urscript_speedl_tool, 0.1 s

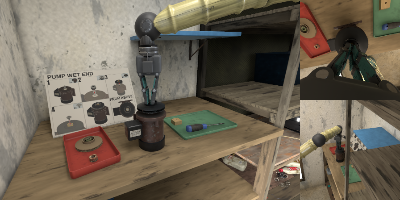R -4 165 556, 0 100 0, 99 0 -12, 9. Camera 365, -1 30 95, 100 3 0

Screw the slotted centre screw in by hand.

speedl(in_tool([0.005, -0.029, 0.000, 0.04, -0.06, 1.92]), a=5)
rq_move(255)
